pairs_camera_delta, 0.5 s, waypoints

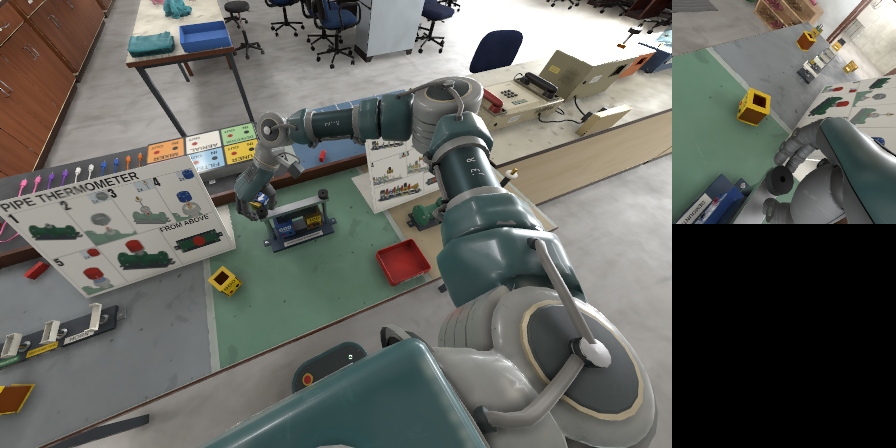R -199 -36 607, 1 54 84, -82 48 -30, 35, tips 15 22 124, 24 72 125, 6 72 125, -10 40 66, -22 39 60. Base. Head -24 57. Camera 660, 0 -54 -84

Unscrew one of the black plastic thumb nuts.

position x=-1 y=+0 z=-1 rotation rx=+0.2 ry=+6.8 rz=+12.0 grip=+1 thumb thumb_x=+0 thumb_y=+0 thumb_z=+0 ring ring_x=+0 ring_y=+0 ring_z=+0 little little_x=+0 little_y=+0 little_z=+0 | base forward=+0 left=+0 turn_left=+0.0
